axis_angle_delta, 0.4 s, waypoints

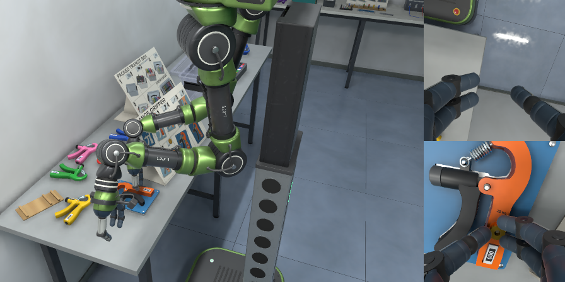R 403 94 51, 0 -3 -100, 37 -93 2, 6, tips 0 -12 145, 12 11 146, -12 12 146. L 276 451 223, 0 -2 -100, -11 99 -2, 33, tips 0 26 146, 12 -24 146, -12 -24 146. Base. Camera -203 1043 1035, 25 -78 -57, -95 -32 3

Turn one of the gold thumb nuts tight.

right position: 0.2 0.0 -0.1; rotation: 0.01 -0.02 -1.00 47.7; gripper: 0.0; thumb: 0.0 1.2 -0.5; index: 0.0 -0.8 -0.4; middle: 0.0 -1.0 -0.4
left position: 0.0 0.0 0.0; gripper: 3.3; thumb: 0.0 0.0 0.0; index: 0.0 0.0 0.0; middle: 0.0 0.0 0.0
base: 0.0 0.0 0.0
